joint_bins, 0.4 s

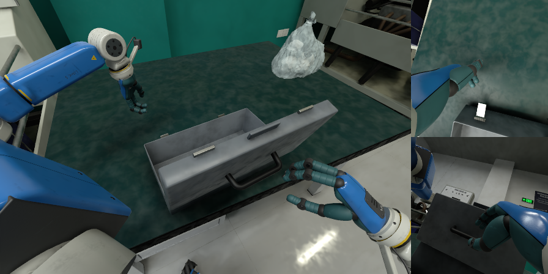R joints 30 79 -54 137 -148 -24 -131, 367 -35 1005, 3 89 -46, 32 43 85, 36, tips 15 21 124, 21 72 125, 4 73 125. L joints 20 84 -11 98 -91 90 -59, 520 435 949, 27 -65 -71, 13 -71 70, 0, tips 65 -95 79, 23 -80 105, 5 -84 111. Torso joints 551. Base. Camera 125 36 1343, 62 31 -72, 44 -90 0

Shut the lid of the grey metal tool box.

128 122 126 127 127 130 124 97 128 128 128 128 128 128 128 128 128 127 127 127 127 130 128 127 0 128 128 128 128 128 128 128 128 128 128 128 128 128
